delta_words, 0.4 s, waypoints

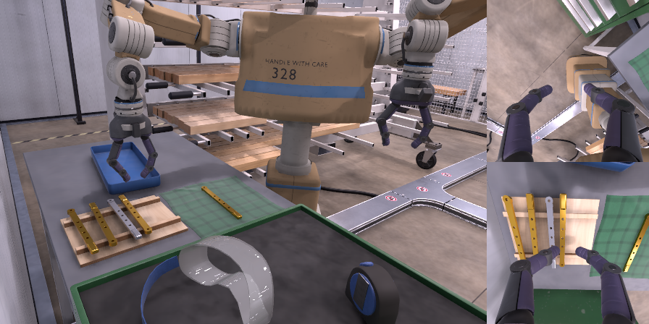R -242 335 725, 1 100 1, 81 -1 59, 24, tips 0 -21 146, 0 20 146. L 389 235 760, 0 100 0, -100 0 9, 50, tips 0 34 146, 0 -33 147. Base. Camera 459, 2 37 93, 100 -5 0

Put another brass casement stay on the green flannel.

R left 15 up 3 near 8 tipleft 1 open 1t500500500i500500500 L right 0 close 1t500500500i500501500 B500500500
